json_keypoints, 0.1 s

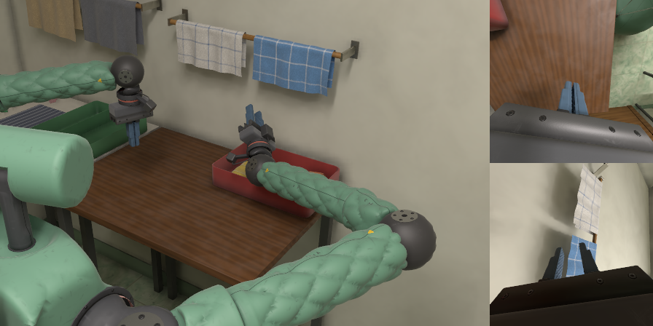R 903 95 248, 70 59 41, -67 31 68, 31. L 660 342 181, 0 -1 -100, -94 34 0, 2. Camera -357 -710 903, 73 48 -48, 56 -83 2
{"right": {"points": [819.8, 24.7, 197.8, 920.1, 87.2, 230.4, 886.4, 103.0, 264.7]}, "left": {"points": [659.8, 342.5, 301.0, 649.0, 345.6, 181.0, 670.1, 337.8, 181.0]}}

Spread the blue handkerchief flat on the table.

{"right": {"points": [813.8, 5.2, 191.1, 916.4, 57.1, 232.6, 885.9, 69.0, 266.5]}, "left": {"points": [659.9, 342.5, 301.1, 647.3, 346.2, 181.1, 671.9, 337.1, 181.1]}}
